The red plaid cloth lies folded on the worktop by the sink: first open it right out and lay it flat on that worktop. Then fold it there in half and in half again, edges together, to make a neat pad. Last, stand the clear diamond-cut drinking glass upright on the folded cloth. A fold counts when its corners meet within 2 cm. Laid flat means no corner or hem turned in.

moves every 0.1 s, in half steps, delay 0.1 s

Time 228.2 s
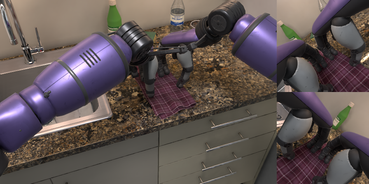C542 R524674462491599495440498580067t527537717i541630719m511630719r483571616l463569604e637632356 L500674452511599503510502400067t527463717i541369720m511369718r483429616l462431604e413607322

Rt498491500m500504501 Lt499512501m500496501
Rt498491500 L503508492
R504506495t499494501 L503508491t499511501
Rt500501501i500499500m500501501r500500499l500500499
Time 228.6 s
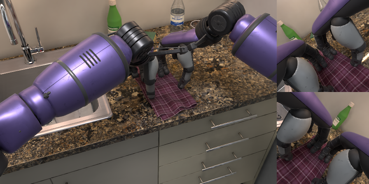C542 R524674462491599495440498580073t526531717i541630719m511631719r483571616l463569604e637632356 L501674451511599503510502401073t527467717i541369720m511368719r483429616l463431605e412607322

Rt500507500i500497500m500498500r500500495l500500496 Lt499505501i500502500m500498501
Rt500509499i500496499m499497499l501501495 Lt500498500i500503499m500501500r500500497l500500497
Ri500496499m499497499r500500495l502501496 Lt500495500i500504499m500502500r500500495l501500495
Rt500503500i500498500m500498500r500500495l501501496 Lr500500495
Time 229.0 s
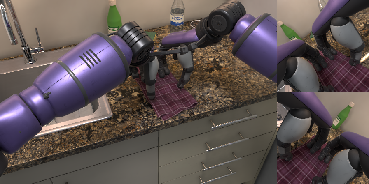C542 R524674461491599495440499580063t527538717i541626719m511629718r483571611l463569600e637632356 L501674451511599503510502400071t527467717i541372719m511368719r483429614l463431603e412607322

Rr500501495l500501496 Lr500500495l501499496
Rt500499501r499501495l500501496 Lm500501500r500499495l501499496
Rm500499501r499502497 Lt499500500r499499496l500499496
R501500498r499501501l500500501 L499502497t500496500i500502500m500503500r499498498l500500499
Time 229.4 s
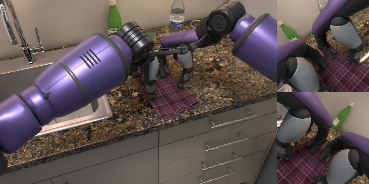C542 R524674462491599495440499580060t527539717i541625719m511627718r483571605l463571595e637632356 L501674450511599502510501400067t527464717i541373719m511369719r483429607l463430597e412607322

R501488498r500500503l501499503 L499490497t500490499i500505500m499505500r499498498l500500499
R501480498i500499500r500499505l501498504 L501482498t500484497i499508499m499508498r500498497l500499497
R501478496r500499504l501499504 L503480497t500485497i499508499m500508498r500499495l501499496
R501484496t499495500i500505500m500503500r500500504l500499503 L501486496t500489498i500507499m500507499r500499495l501499496
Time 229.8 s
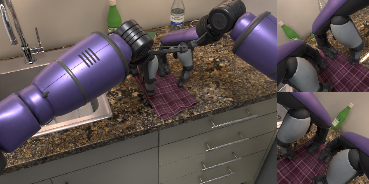C542 R524672462491599495440499580061t527539718i541624719m511627719r483571609l463569598e637631356 L501672450511599503510502400047t527451715i541380718m510376717r483427604l462429594e412607322

R501492496r500500504l500500503 Lt499509503i501497501m500498502r500502509l501502508
Rm500503500r500500504l500500503 L500498500t499504504i501504502m500504503r500503514l501503513
R501496496r500500503l501500503 Lt499504503i501501502m500509502
R502494494r500499502 L503496499502500501500t500496500i500504500r500500505l500500504
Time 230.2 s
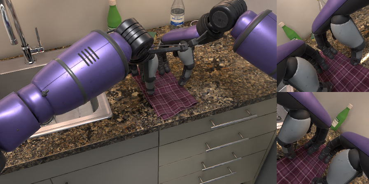C542 R524671461491599495440499580069t526534718i541629719m511630719r483571614l462569603e637631357 L501671450511599503510502400044t526452718i542384720m511381720r483430613l463432603e412607322

Li500502499m500501499
Rr500500501 L501498496t501491498i499506499m500501499r500499498l500500498
Lt500499500i500501500m500501500r499500500l501500500
R501498496 Lt500499500m500502500l501500500
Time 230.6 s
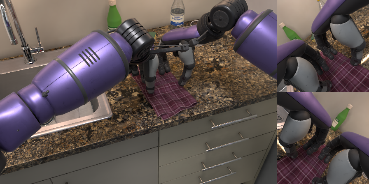C542 R524670461491599495440499580070t526534718i541630719m511630719r483570616l463569604e637631357 L501671451510599504510503401032t527446717i541389719m511387719r483429614l463432604e412607322

L501498496t499503500i500499500m500499500r500500501
L502500494502500501500t500497500i500502500m500501500r500500499l500500499
L502506494t500501500i500499500m501500500r500500501l501500500
L502512494t500497500i500501500m500502500r500500499l500500499
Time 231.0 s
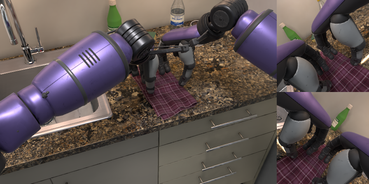C542 R524670461491599495440499580070t526534718i541630719m511630719r483570616l463569604e638631357 L501671450510599504510503401032t527446717i541389719m511388719r482430615l463432604e412607322

L501514496t500501500m500501500r500500501l500500501
L501516496t500499500i500501500r500500499l500500499
L501510496t500497500i500501500m500501500r500499496l501499496
Li500501500m500501500r500500495
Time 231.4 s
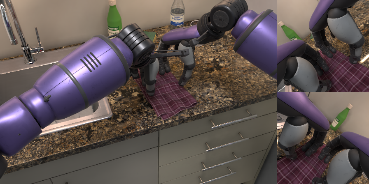C542 R524670461491599495440499580070t526534718i541630719m511630719r483570616l463569604e638631357 L501674450510599504510503401030t526446717i541389719m511390719r482430614l463432603e412609321

L501506498r500500495l501499496
Li500501500m500501500r500499495l501499496
Lt500501500r500499495l500499496
Lt500496499i500503499m500502499r500498497
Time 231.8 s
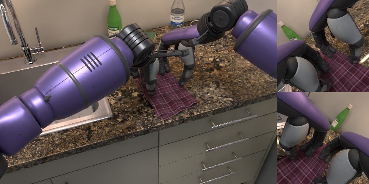C542 R524670461491599495440499580070t526534718i541630719m511630719r483570616l463569604e638631357 L501674450510599504510503401027t527443717i541390719m511391719r483429607l463430597e412608321

Lt501490498i499505499m500505499r500498498l500500498
Lt501485496i499507498m500507498r499498496l500499497
Li499506499r499499495l501499496
Lt500493498i500504499m500504499r499499495l501499496
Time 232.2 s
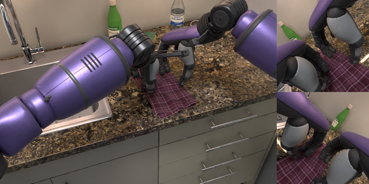C542 R524670461491599495440499580070t526534718i541630719m511630719r483570616l463569604e638631357 L501675450510599504510503401009t528432714i540396717m511397717r482427603l462429593e412609321

Li500503500m500503500r500498496l500499497
Lt500497500m500503500l500499498
Li500502500l500499499
Lt500499500m500502500
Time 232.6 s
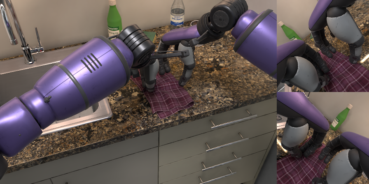C542 R524670461491599495440499580070t526534718i541630719m511630719r483570616l463569604e638631357 L501675450510599505510504401000t528427713i540400717m511400716r483425599l461427590e412609321

Lt499502501i500501500m500501501
Lt499504502i500500501m500500502r499499499
R501496498 Lt500499500i500502500m500502500r500499500
R503496499 Lt500493498i500504499m500504499
R504496499 Lt501492498i499505499
R504496499 Lm500503499r499500499
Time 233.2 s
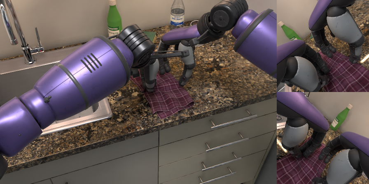C542 R525670461491599495440499580070t526534718i541630719m511630719r483570616l463569604e638631357 L501675450510599505510504401000t528427714i541402717m511403717r483425598l461427589e412609321

R504494499 Lt500493498m499504499
R504494499 Li500504499
R504496499 Lt500492498m500505499
R504496499499498502500 Li500505499
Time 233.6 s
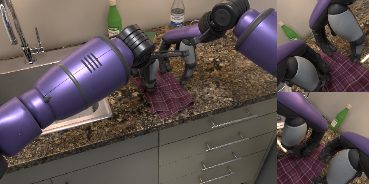C542 R526669461491599495440499580070t526534718i541630719m511630719r483570616l463569604e638631357 L501674450510599505510504401000t527427714i541403718m510403717r482425598l461427589e412609321

R504496501 L499504496
R504496501 Lt501491497i499506498m500506498
R503494499 L501500496
R501492496 L502492494m499506498
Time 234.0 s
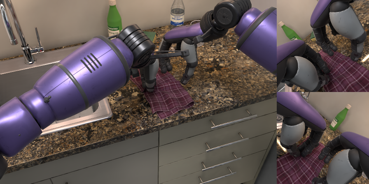C542 R526669462490599495439498579070t526534718i541630719m511630719r483570616l463569604e639630357 L501674450510599505510504401000t528427715i541403718m511403717r482425598l461427589e412609321

R501492496 L503486492t500490497
R501492496 L503482491
R501492496 L504486489498500499500
L505490485i499506498m500505498
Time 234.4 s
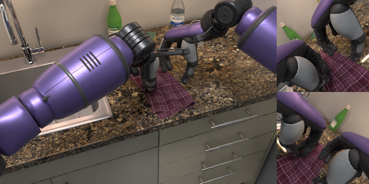C542 R526668462490599495439498579070t526534718i541630719m511630719r483570616l463569604e639630357 L501672449510599505510504401000t528427715i541404718m510405717r482425598l461427589e411608321

R501496496 L505496487496500499500
hold
hold
hold
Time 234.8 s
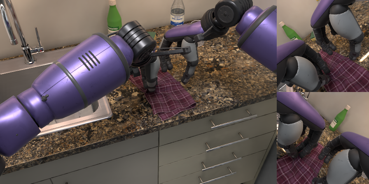C542 R527667461490599495439498579070t526534718i541630719m511630719r483570616l463569604e639630357 L502671447511599503510502401000t528427715i541404718m511405717r482425598l461427589e411608321

R501494496 L501486496
R502492494498500499500 L501476496498500499500
R503490492 L501470496
R501490492498500499500 L501474496e513482517
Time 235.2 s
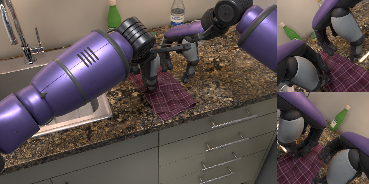C542 R527667461491599494439499579070t526534718i541630719m511630719r483570616l463569604e639630358 L502668447511599502510501401000t528427715i541404718m511405717r482425598l461427589e411607321

L501482496497502501500
hold
L501498498498500499500
L501500498
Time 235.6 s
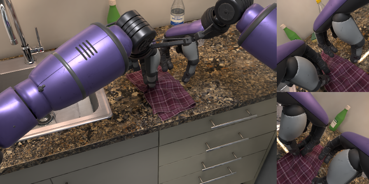C542 R527666460491599493439500579070t526534718i541630719m511630719r483570616l463569604e639630358 L502666447511599501509500400000t528427715i541404718m511405717r482425598l461427589e411604323

hold
hold
R502500494498500499500 L503504492
R503502492 L504512489
R503504491498500499500 L505518487498500499500
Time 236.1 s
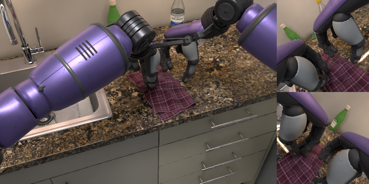C542 R527666460491599493439500579070t526534718i541630719m511630719r483570616l463569604e639629358 L502666447511599501510500400000t528427715i541404718m511405717r482425598l461427589e411605322

R504504489 L505518487
R503504491498500499500 L504518489498500499500
R503504491 L504518489498500499500
R503504492496500499500 L503520491498500499500
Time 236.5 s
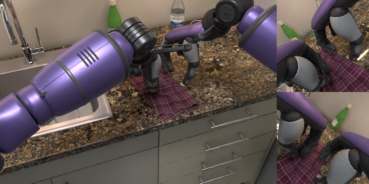C542 R528668458491599492439501579070t526534718i541630719m511630719r483570616l463569604e640630357 L503670444512599500510499400000t528427715i541404718m511405717r482425598l461427589e411607321

R503506491 L503520491496500499500
L503514492
hold
hold
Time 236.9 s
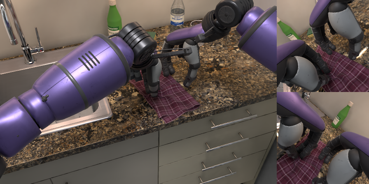C542 R528669457492599490439503579070t526534718i541630719m511630719r483570616l463569604e640631357 L504674443513599498510497401000t528427715i541404718m511405717r482425598l461427589e411609321

hold
R501496496502498501500 L501506496504500501500
R502494494502496501500 L502506494506500502500t500496498i499501499m500499499r500501502l501501502
R502494494502496501500 L503506491506498502500t499513501i500489501m500487502r500501506l502503505
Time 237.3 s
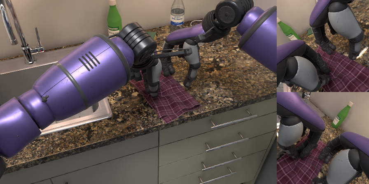C542 R528669457492599490439503579070t526534718i541630719m511630719r483570616l463569604e640631357 L504674443512599499510498400000t528427715i541404718m511406717r482425598l461427589e411609320

R501498496502494501500 L501506492502496501500t498527502i500484500m500480502r500501510l502505510
R501500496500494500500 L501504492500494500500t498528503i500482501m500478503r500503513l501503511
R501498496500496500500 L501504492498494499500t499522502i500486501m501478503
R501496496500496500500 L503506491497494501500t500515501m501484502r500502506l501500503
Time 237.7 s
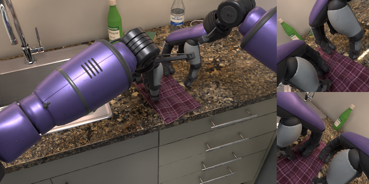C542 R529668456492599491436502576070t526534718i541630719m511630719r483570616l463569604e641631357 L504674442512599502512501401033t526448717i541388719m511389718r482428609l462432600e411611319

R501496496500494500500 L503506491497496501500t500511501m500487502l501500502
R501498496500494500500 L503506491500496500500t500509501m500490502
R499498496500496500500 L503506492500494500500
R499498496500496500500 L503506491498494499500t501498500i500502499m500497501
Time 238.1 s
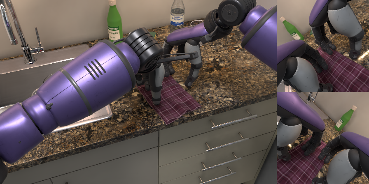C542 R529668456493599491433502574070t526534718i541630719m511630719r483570616l463569604e642630357 L505674441511599503516501401054t526459717i541380720m511377718r482429615l462432604e412611319

R499496496500496500500 L505508491498494499500t501492499i500504499m500503500r500500497l501499497
R501498496500494500500 L504508489t501487498i500506499m500507499r500500495l501499495
R499498496499494502500 L504506489497496501500t501485497i500506499m500508499r500500495
R500496494499496502500 L503506491497494501500t501491498r500500495l501499496e519498511
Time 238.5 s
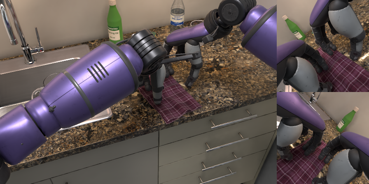C542 R529668455493599491430502571070t526534718i541630719m511630719r483570616l463569604e642630358 L505674440511599503520501402044t527451716i541384719m511378718r482429612l463431601e413612319

R500496494500496500500 L505504491498494499500t500498500r500499495l501499496
R501498496500494500500 L503504491498494499500t500503502i500499501m500499502r500499495l501499496
R499498496500494500500 L504504489498494499500t499505502r500499495l501499496
R499496496500496500500 L503504491498494499500r500499495l500499496
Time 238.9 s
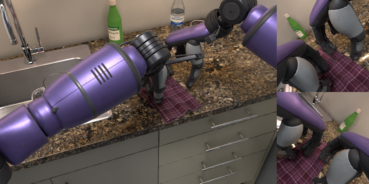C542 R529668455493599490427502568070t526534718i541630719m511630719r483570616l463569604e642629358 L506674439511599504525501403033t527444715i541387718m511382717r483429606l463430595e414613320

R502498494500496500500 L503506491497494501500t500503501m500500501r499498497l500499498
R501498496 Lt500503501r499498501l500500502
Lr500500504l501501504
Lr500501505l501502505
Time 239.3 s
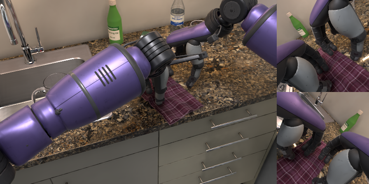C542 R529668454494599490425502566070t526534718i541630719m511630719r483570616l463569604e642629358 L506674438510599504529501404038t527448717i541386719m511382718r482427602l462428593e415613320

Lt500503501r500501505l501502504
L499504496m500499501r500501504l501501504
R501496498 L499488496r500501504l501500503
R501494498 L499472496l501500503
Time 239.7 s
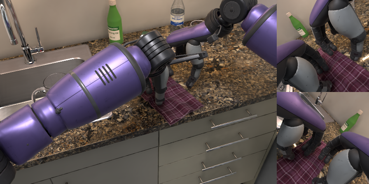C542 R529668454494599490425502566070t526534718i541630719m511630719r483570616l463569604e642629358 L506674438510599504528501404039t527450717i541386719m511382718r483429609l462431599e415613320

L501472496m500501500r500500502
Lt500506500i500494501m500499500r500500504l500500503
hold
L500500500t500504500l500501502
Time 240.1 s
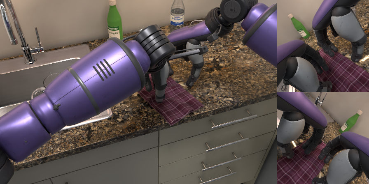C542 R529667454494599490425502566070t526534718i541630719m511630719r483570616l463569604e642629358 L506670437511599503529500404043t526452718i541385719m511381719r483429613l463431602e415612321

hold
hold
Ll501500500
R499496496
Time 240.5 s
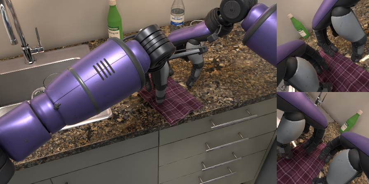C542 R529667454494599490425502566070t526534718i541630719m511630719r483570616l463569604e642629358 L506670438511599503529500404050t526456718i541381720m511380719r483429615l462432604e415612321

hold
hold
hold
R495498496502498501500 L496496499t500507500i500492500m500492500
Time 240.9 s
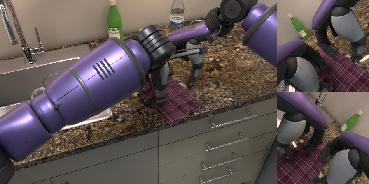C542 R529667454494599490425502566070t526534718i541630719m511630719r483570616l463569604e642629358 L506670438511599503529500404050t526456718i541381720m511380719r483429615l463432604e415612321

R491500497 L492494499500498500500t500509500i500490500m500491500
R487500495502498501500 L490492498502496501500
R485500495502498501500 L492494499
R488500493503496503500 L492494499502498501500
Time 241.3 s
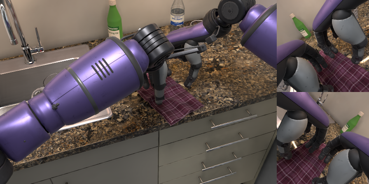C542 R526668454493599491424501565070t526534718i541630719m511630719r483570616l463569604e641629358 L504669438511599504530501405068t526465718i541371720m511371719r483429615l463432604e414611321

R489500496 L491494501
R489500496502498501500 L489494500502496501500
R487500495502498501500 L491494501
L494496498
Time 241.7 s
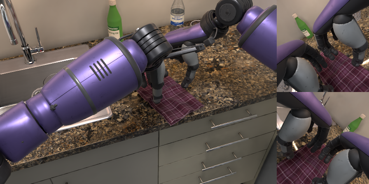C542 R523668453493599492423499563070t526534718i541630719m511630719r483570616l463569604e640630358 L502668439510599506532502405068t526465718i541371720m511371719r483429615l463432604e413611320

hold
R501496498
hold
hold
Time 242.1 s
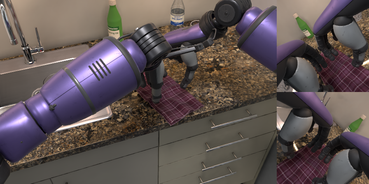C542 R523668453492599493422499563070t526534718i541630719m511630719r483570616l463569604e640630358 L502668439510599505532502405068t526465718i541371720m511371719r483429615l463432604e413611320

hold
R503502499500498500500t500501500 L503502497500498500500t500496500i500502500m500501500
R503504499502494501500t501506500i500498500m500498500r500500498l500500499 L506506496500494500500t501492499i500504499m500503499r500500497l500499497e519498511
R503506499502494501500t500503500m500497500r499500500l500499500 L508508495499494502500t500497500i500502500m500501500r500501500l501500500
R503508499499496502500t500504500r500500499 L506508496501494503500t500501500i500501500m500502500r500500501l500500501
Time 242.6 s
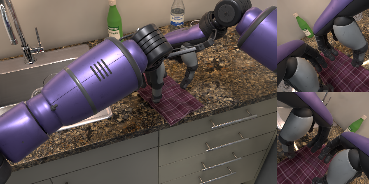C542 R523669453493599493421499561068t526536718i541629719m511630719r483571615l463569604e640630358 L502669439510599505534502406062t526461718i541373720m511372719r483429615l463432603e414611320

R503512499t500510499i500495500m500495499r500501496l501501497 L503510497
R503518499500498500500t500501500i500500501m500499500r500500501l501500500 L501518496
R501520496t500497500i500499500 L501522496
R501518496m500501501 L503520497l501500500
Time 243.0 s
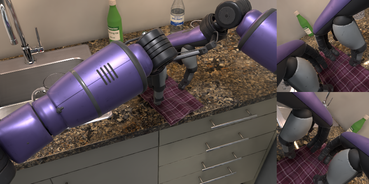C542 R523672454492599492420498559056t527543717i541625719m511625719r483571613l463569602e640630357 L503672438509599506537503407062t526462718i541373720m511374719r483430616l462432604e415613321

R501508498l500500501 L503510499
R501506498
Rt500498500 Lm500499501
Ri500501500
Rt500500501i500499500m500499500 Lt500499500i500502500m500500501
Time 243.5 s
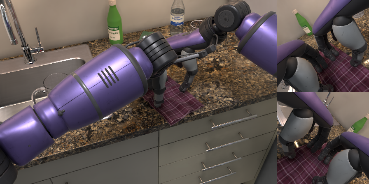C542 R523674454492599492419498559061t526538717i541625719m511625719r483570616l462568604e640631357 L503674438509599506536502407062t526462717i541374720m511375719r483429616l463432604e416613320

Rt500509500i500491500m500490500 Lt500490500i500511500m500509501
Rt500511500i500489500m500488500 Lt500488500i500513500m500511500
Rt500501500i500499500m500501500 Lt500489500i500506500m500505500
Rt500507498i500498499m500499499r500500497l501500498 Lt500497500i500504500m500504500
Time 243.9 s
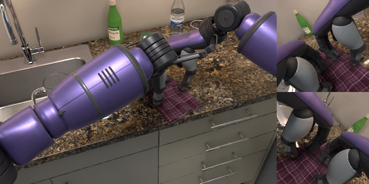C542 R523674454493599492419498559043t527546717i541617719m511616719r483570616l462568604e640631357 L503674438509599506536503407042t526453718i541385720m511384719r483429616l463432604e416614320

Rt501514497i499494498m500495498r500500495l501501495 Lt500502500i500501500m500500501
Rt501518496i499491498m500491498r500500495l502501495 Lt501495499i500505499m500503500r500500498l500500498
Rt501512498r500500495l501501496 Lt501488497i499508498m499506498r500500495l501500495
Rt500506499i500497500m499496500r500501495l501501496 L499506496t501487497m499506498r500500495l501499495
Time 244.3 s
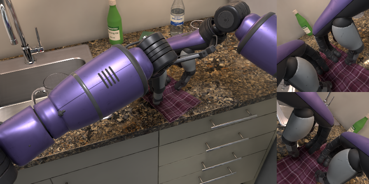C542 R523675453492599493419498559024t528561714i540611717m511612717r483570611l463569599e640631357 L503674439509599506536503407035t527449717i541389719m511386719r483430614l463431603e416614320

Rt500503500i500497500m499496500r500501495l501501496 Lr500500495l501499496
Rr500501495l500501496 Lt500499500i500501500m500502500r500499495l501499496
Rt500500501r500501495l500501496 Lt500503501i501500500m500501501r500499495l501499496
Rt499496502i500500501m500499501r499501495l500501496 Lt499505502i501499501m500500502r499499495l501499496
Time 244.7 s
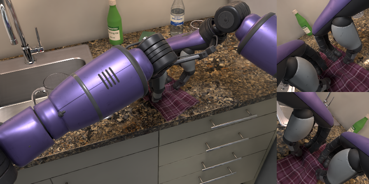C542 R523675453492599493419498559017t528565714i540608717m510608716r483571604l463571594e640631357 L503674439509599507536503407021t527439715i540394718m511390717r483429607l463430597e416614320

Rt499494502i501501502m500501502r499501496l500501496 Lt499505502m500499502r499499495l500499496
Rt499494502r499502497l500501497 Lt500504501r499498497l500499497
Rm500500501r500503499l500501500 Lt500502501m500500501r499498500l500500501
Rt500497501r500502502l501499503 Lt500502501r500499503l501501503
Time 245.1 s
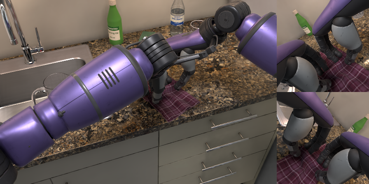C542 R523674453492599493419498559022t527560716i541609719m511608718r482573599l462572590e640631357 L503674438509599507536503407026t527444717i541393719m511390718r483428602l462428592e416614320

Rr500500505l501498505 Lr500500505l501502505
Rt500502499i500498499m500498500r500498505l501498505 L499506496t500496499i500503500m500502500r500501504
R501506496500500500500t501509498i499495499m500495499r500499502l501500502 L499508496t501490498i499506499m500505499r499500500l501500500
Rt501513496i499493498m500493498r499501497l501501498 Lt501485496i499508498m500508498r500499496l501499497
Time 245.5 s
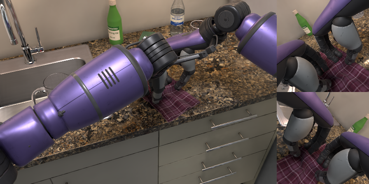C542 R523674454492599493419498559021t527560716i541607718m511607718r483572605l462570595e640631357 L503674438509599507536503407023t527443717i541395719m511391718r483428607l462430597e416614320

Rt501511497r499501496l501501496 Lt501487496i499506498r500499495l501499496
Ri500496499m500496499r500501496l500501496 Li500504499m499505499r500499495l501499496
Rr500502496l500501497 Li500503500r499499496l500499496
Rt500502500i500498500m500498500l500501498 Lt500498500r499498496l500499497
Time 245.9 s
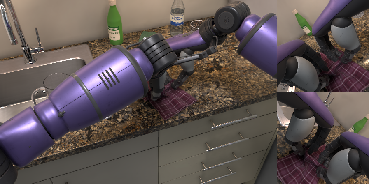C542 R523675453492599493419498559002t528572713i541601717m511600716r483573600l462572591e640631356 L503675438509599507536503407003t528429713i540402717m511398716r483427602l463429592e416614320

Rt500503500m500498500 Lt500497500m500503500l500498498
Ri499498500m500497500 Lt500496500i499503499r500498498
Rt500504500i499497500 Lt500495499i499504499m500504500
Rt500504499m499496500
Rt500505498i500496499 Lt500494499i500505499m500504499
Rt500506498i500495499m500495499 Lm500504499
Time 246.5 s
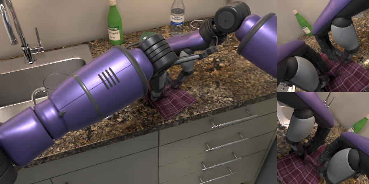C542 R523675453492599493419497559001t528572714i540599718m511599717r483575598l461573589e640631356 L503674438509599507536503407002t528429714i540403718m511400717r483425598l462426589e416614320

R504504499 Li499506499m500505499
R504504499500502500500r499501499 Lt500493498
Rt500507498 Lt500492498i499507498m499506499
Ri499496499m499496499
Lt500491497
